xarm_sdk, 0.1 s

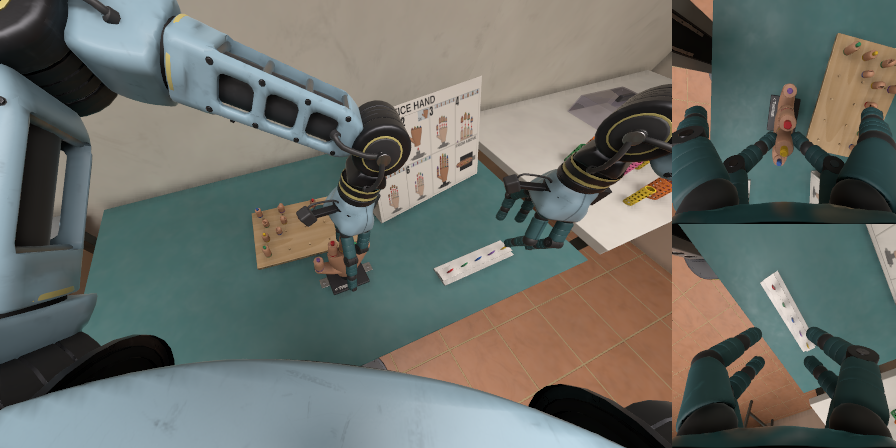R 390 -319 201, 0 0 -100, 100 -4 0, 45, tips 19 -31 131, 19 31 131, -19 31 131, -19 -31 131. L 325 26 189, -14 20 -97, 82 58 0, 112, tips 19 84 122, 19 -84 122, -19 -14 131, -19 15 131. Base. Camera 122 6 568, 55 6 -83, 10 -99 0
right.set_servo_cartesian([389.5, -318.6, 200.8, 179.8, 0.0, 87.5])
right.set_gripper_position(346)
right.move_thumb(18.8, -30.5, 130.7)
right.move_index(18.6, 31.1, 131.0)
right.move_middle(-18.6, 31.1, 131.2)
right.move_ring(-18.6, -30.8, 131.1)
left.set_servo_cartesian([325.1, 25.7, 189.3, -180.0, -14.4, 125.2])
left.set_gripper_position(850)
left.move_thumb(18.6, 84.0, 121.8)
left.move_index(18.6, -83.6, 121.9)
left.move_middle(-18.6, -14.3, 131.0)
left.move_ring(-18.6, 14.9, 131.2)
base.move(0.0, 0.0, 0.0)

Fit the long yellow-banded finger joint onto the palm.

right.set_servo_cartesian([390.4, -318.7, 200.8, 179.8, 0.0, 87.5])
right.move_thumb(18.7, -31.2, 130.5)
right.move_index(18.6, 31.7, 131.2)
right.move_middle(-18.6, 31.7, 131.2)
right.move_ring(-18.6, -31.2, 131.0)
left.set_servo_cartesian([325.1, 26.6, 189.8, -179.9, -15.0, 125.2])
left.move_thumb(18.6, 84.0, 121.7)
left.move_index(18.6, -83.3, 121.9)
left.move_middle(-18.6, -2.0, 126.9)
left.move_ring(-18.6, 2.0, 127.0)
base.move(0.1, -0.1, 0.0)
